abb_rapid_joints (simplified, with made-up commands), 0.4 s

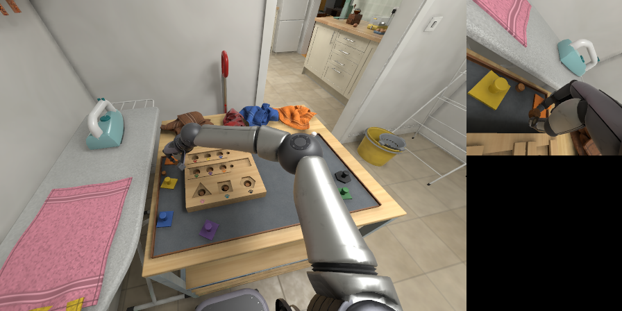R joints 99 16 73 76 -86 -38 4, 591 102 913, 12 0 -99, 56 83 7, 6, tips 13 25 105, 13 50 106, 5 37 58, -8 34 51. Torso joints 727. Base. Head -12 47. Camera 129 -17 1400, 67 -15 -73, -21 -98 0
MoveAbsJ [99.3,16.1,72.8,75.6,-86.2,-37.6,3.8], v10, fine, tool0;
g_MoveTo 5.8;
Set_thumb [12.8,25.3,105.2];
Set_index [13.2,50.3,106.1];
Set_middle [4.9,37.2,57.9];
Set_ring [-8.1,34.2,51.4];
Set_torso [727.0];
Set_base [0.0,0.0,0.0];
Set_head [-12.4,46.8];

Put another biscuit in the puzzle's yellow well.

MoveAbsJ [91.5,32.1,85.0,76.9,-71.0,-43.5,-57.2], v300, fine, tool0;
g_MoveTo 0.0;
Set_thumb [13.6,31.9,103.8];
Set_index [14.1,43.8,104.3];
Set_middle [4.8,37.0,58.5];
Set_ring [-8.1,34.2,51.7];
Set_torso [728.3];
Set_base [0.0,-0.2,0.0];
